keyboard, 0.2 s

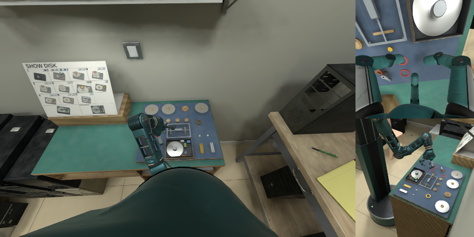R -111 649 340, 1 100 -1, -59 0 -81, 46, tips 0 -34 140, 25 15 137, -26 15 137. Base. Head 7 54. Camera 1575, 0 81 59, 100 0 0

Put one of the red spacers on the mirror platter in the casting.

> a33 f4 w19 e3 x7 thumb 0 -1 4 index -2 -1 -1 middle 1 0 -1
